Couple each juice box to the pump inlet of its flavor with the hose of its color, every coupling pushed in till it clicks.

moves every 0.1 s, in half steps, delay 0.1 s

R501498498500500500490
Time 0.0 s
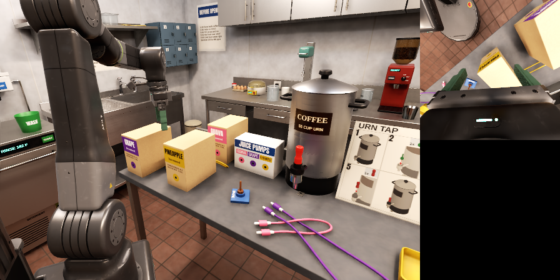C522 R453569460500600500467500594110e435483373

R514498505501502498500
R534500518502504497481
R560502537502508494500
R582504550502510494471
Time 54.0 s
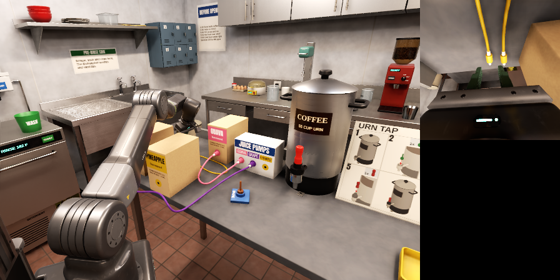C522 R455623552464588530436500423036e448547448

hold
R497498498
R495496497
hold
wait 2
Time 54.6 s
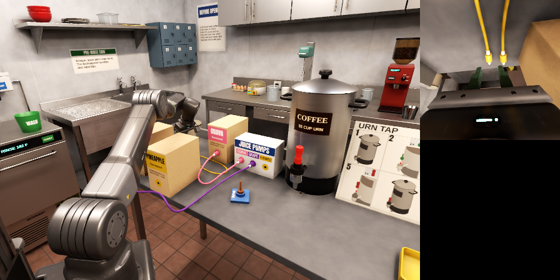C522 R454623552464588530436500424036e448546448

R496528502503498502500
R490558508504498505500
R489570509
R490556508502500501464
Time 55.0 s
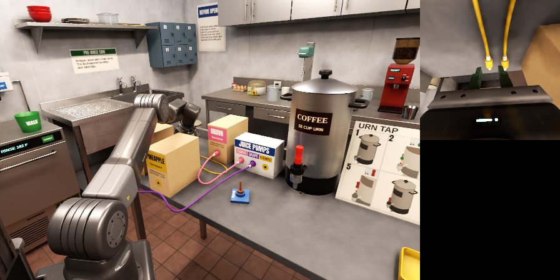C522 R453633554462587531436499423036e448553450

R493532503
hold
hold
R498498496
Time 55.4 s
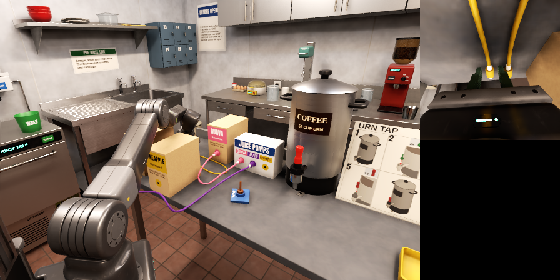C522 R452637555461587532436500423030e448555451

hold
R501494496
R506472492500504500500
R515444486500510500500
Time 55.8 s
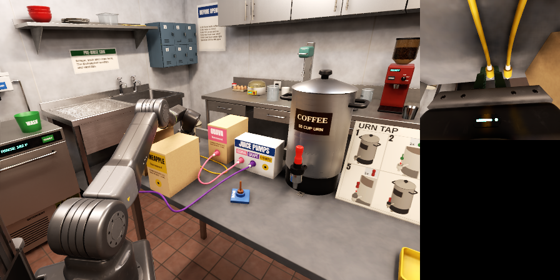C522 R452637554462587532436500423017e448555451

R531418473500518500500
R546404461500524500500
R556398451500528500500
R558400445498532499500
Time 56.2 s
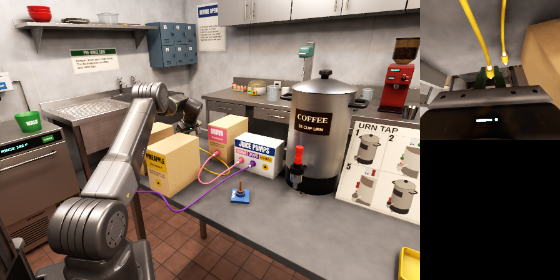C522 R461616547467586538424500436017e451534441

R557402439498532499500
R556404437498532499500
R557410432498532499500
R557412425498532499500
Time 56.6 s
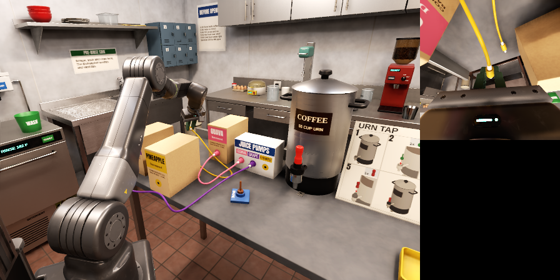C522 R474596534478587544410500456017e452515426

R553416420498532499500
R552420414498530499500
R548428407498528499500
R545434400496526499500
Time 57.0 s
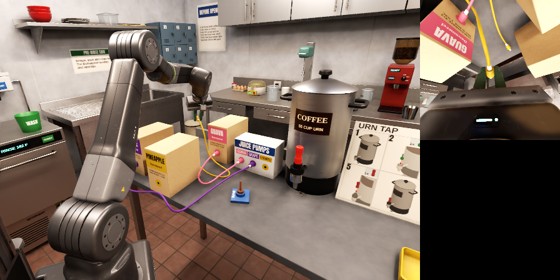C522 R485580516489587548403500477017e452499408

R540440394496524499500
R535446390496522499500
R531452385496520499500
R529458384496518499500
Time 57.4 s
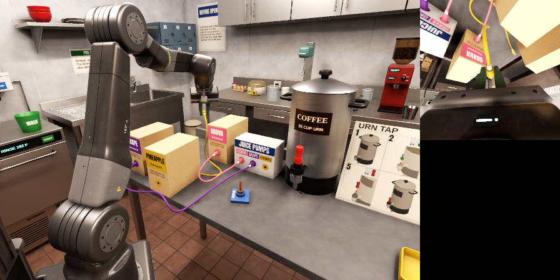C522 R493569496496588547400499492017e450491394

R526462382496514499500
R525464379496512499500
R525464379496510499500
R524464378496508499500
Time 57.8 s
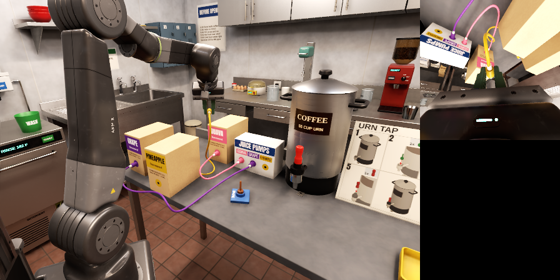C522 R499561467501589546400500504017e444483369

R524462381493506500500
R524460381
R528458383496502499500
R529456384
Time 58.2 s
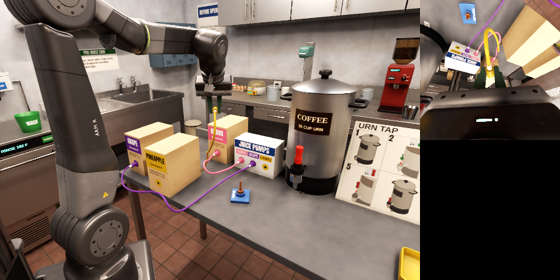C522 R505552442503590543400500507017e437480354

R533454386496500499500
R536452389496498499500
R542450393
R548450399497496501500
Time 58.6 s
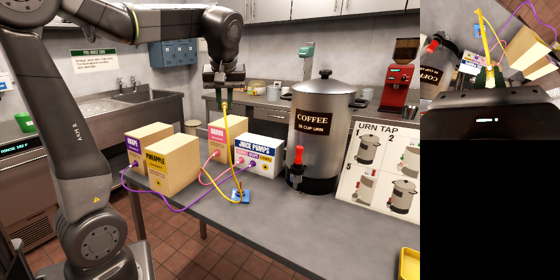C522 R511543420503591542400500506017e432480347

R555456421
R558468445498498499500
R538484473498498499500
R514494490
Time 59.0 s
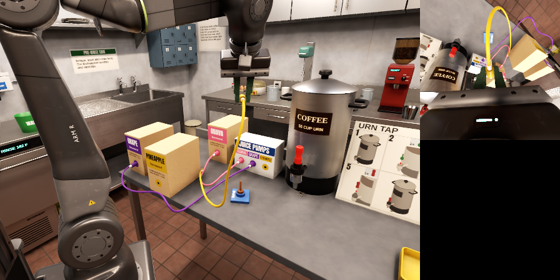C522 R522535405502591542400500504017e434480349

hold
hold
hold
hold
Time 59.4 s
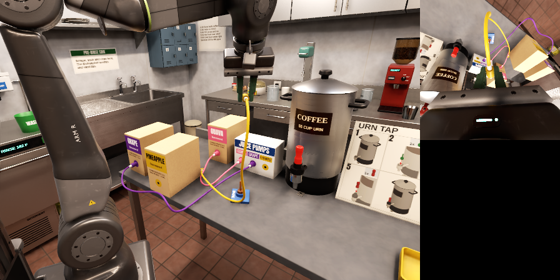C522 R523535405502591541400500504017e434480349

R499500502
R501502503
hold
hold
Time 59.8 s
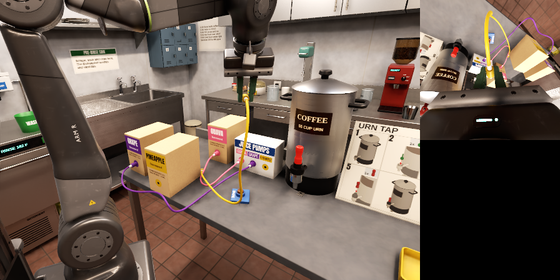C522 R523535405502591541400500504017e434480349

hold
hold
hold
hold
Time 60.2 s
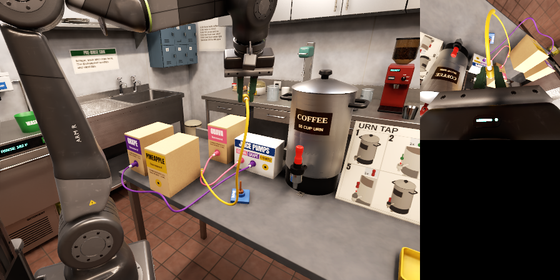C522 R523535405502591541400500504017e434480349

hold
hold
hold
hold
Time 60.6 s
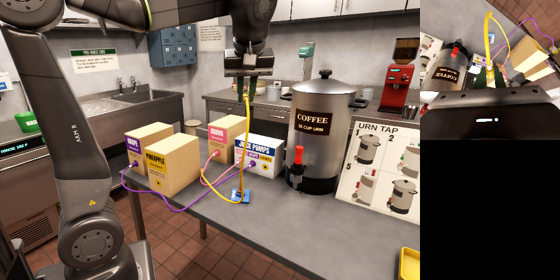C522 R523535405502591541400500504017e434480349

hold
hold
hold
hold
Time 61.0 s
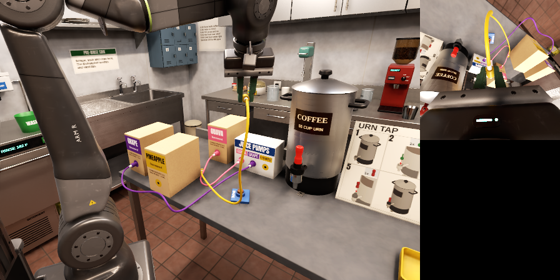C522 R523535405502591541400500504017e434480349

hold
R513512482498496499500
R525524464498494499500
R537536450499492502500
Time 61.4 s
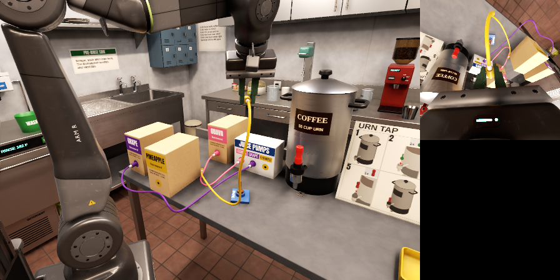C522 R525538402502591541400501502017e436480350

R543542442499490502500
R547544440500488500500
R545544439498488499500
R545544439498488499500
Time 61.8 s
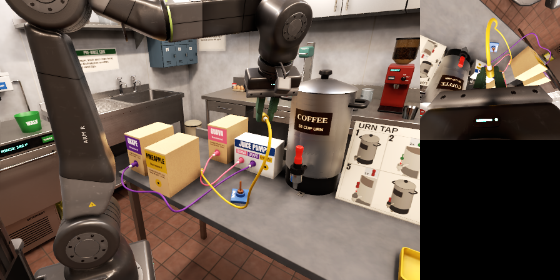C522 R534546391498591541400500495017e442481352

R545544439498490499500
R547544440500490500500
R545544439500488500500
R545544439497488501500
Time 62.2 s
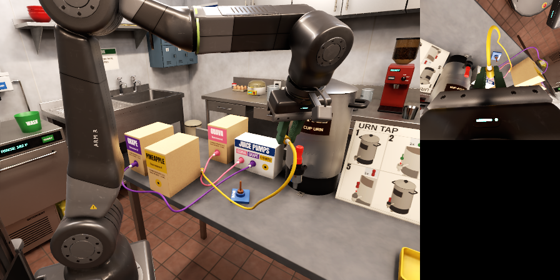C522 R545557376494591541401500485017e458483353

R545544439498490499500
R545544439498490499500
R545544439498490499500
R544544440498488499500
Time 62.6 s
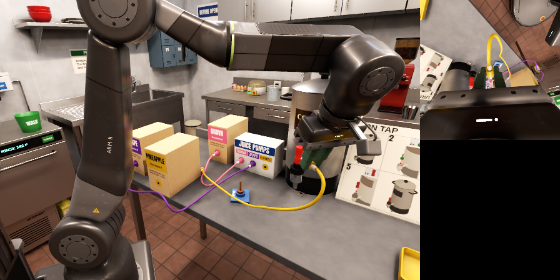C522 R556567363491591540403500477017e472487351

R544542440498488499500
R544542440498490499500
R541540444500490500500
R532532454500492500500
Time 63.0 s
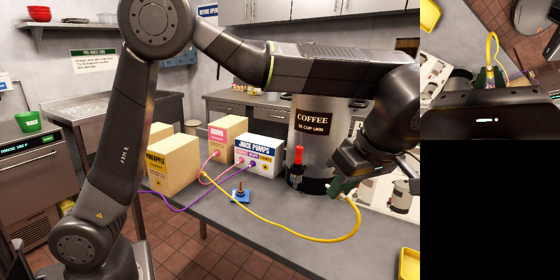C522 R565576350487591539405500469017e486494347

R522524469498494499500
R509512484
hold
hold
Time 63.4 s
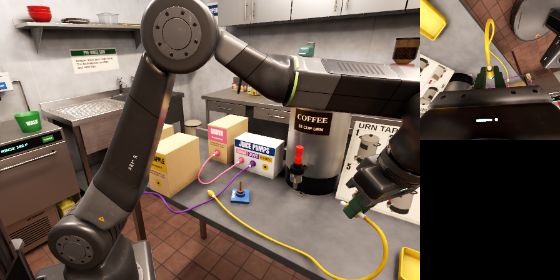C522 R569580345486591538406500467017e491497345

hold
hold
hold
R496496502
hold
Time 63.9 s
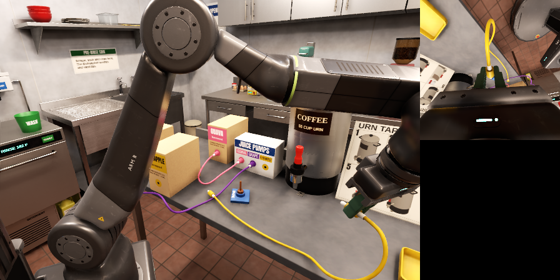C522 R569580346486591538406500467017e491496345

hold
hold
R484496523500504500500
R471492548500510500500
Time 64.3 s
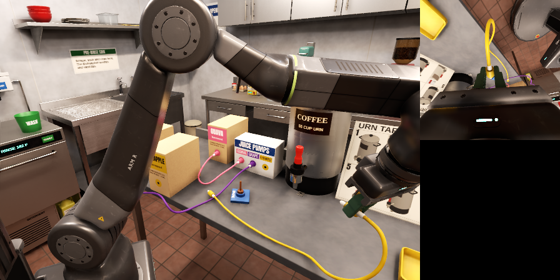C522 R568580347487591539405500468017e489496346

R455486576500516500500
R445482593500520500500
R440476604498522499500
R439470606498522499500
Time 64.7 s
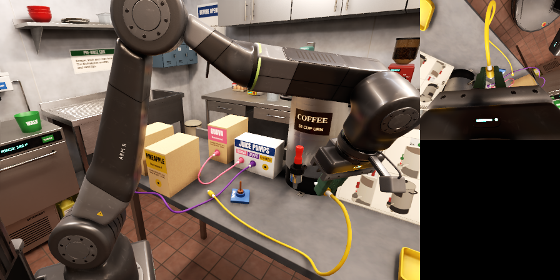C522 R557576366493592540402500481017e475488352

R441462603500520500500
R446454599502520501500
R451440595500518500500
R455430593500516500500
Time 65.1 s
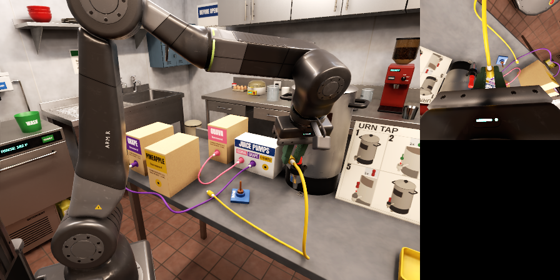C522 R547568385498592540400500495017e462484356

R462422590500512500500
R467424589503510499500
R473442598503510499500
R478468606503512499500
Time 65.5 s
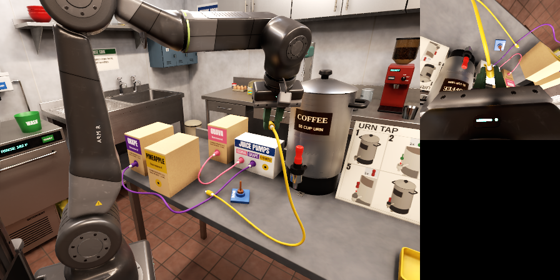C522 R539553405502592540400501504017e450482357

R485506609501514498500
R492542606503516499500
R504572593504520498500
R514592578504522498500
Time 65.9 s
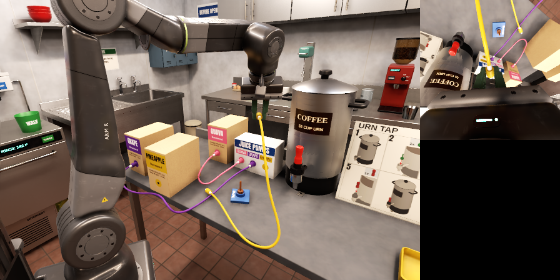C522 R537556428507591540401501515017e451482362

R521602561501526498500
R526608550501528498500
R527612545501528498500
R526614543501526498500
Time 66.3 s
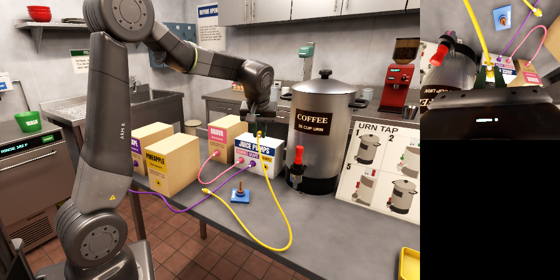C522 R541578442516591539406502534017e459486372

R521612544501526498500
R516612547502524501500
R511610551502522501500
R508608555500520500500
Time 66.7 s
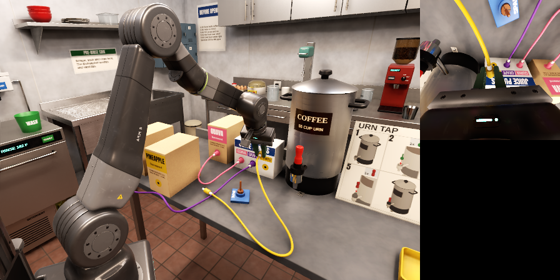C522 R546602453522591536414501551017e469493387

R506598551500518500500
R507586546502514501500
R506564533502508501500
R506542519
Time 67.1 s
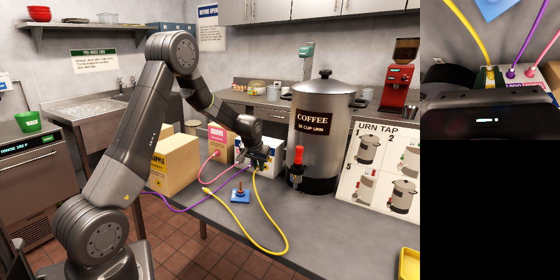C522 R547624465526591533421500561017e478507405

R504520508500502500500
R502508501
hold
hold
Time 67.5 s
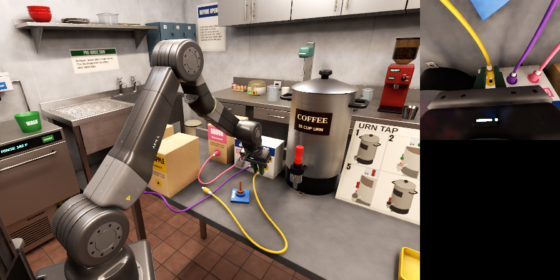C522 R548627467526591533421500561017e480509407

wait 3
R501498496
hold
R499498494
hold
hold
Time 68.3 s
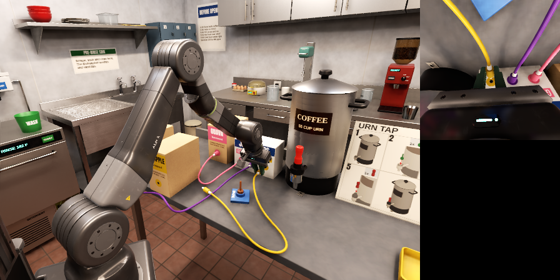C522 R548627466526591533421500561017e480509407

R509498511
R518500523502502501500
R524500529503502499500
R524494531504500498500
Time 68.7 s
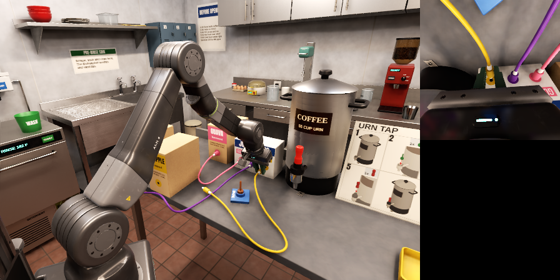C522 R551627469526591533422499562017e482512409

R524492531505500496500
R526490530507500493500
R522488528507500493500
hold
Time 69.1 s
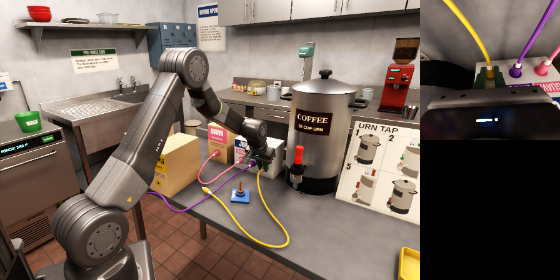C522 R554627474526590534421499562017e483515411

R510492510505500496500
R501496498501500498500
R498496496500500500500
R498496496
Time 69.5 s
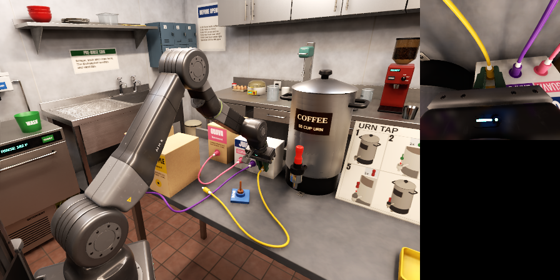C522 R554627474526590534422499562017e483514411

R498496496
hold
hold
R498498496498500499513
hold
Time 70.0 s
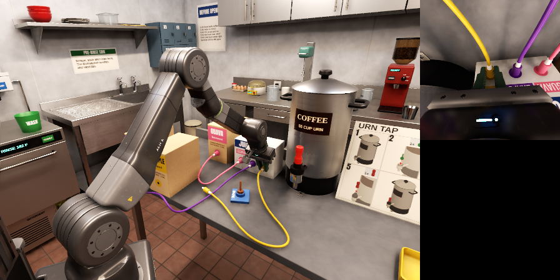C522 R554627474526591534422499562017e483514410

R498498496500500500500
hold
hold
hold
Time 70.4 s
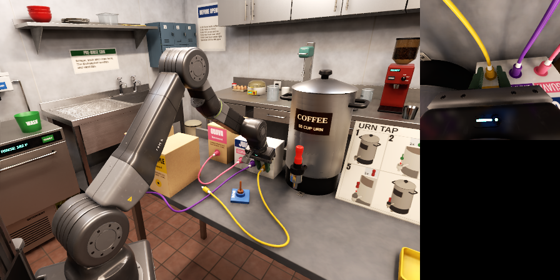C522 R554627473526591533422500562030e483514410

R493488495500498500500
R482468487500494500500
R465458483500482500500
R448462484503466499500
R438476488503456499503
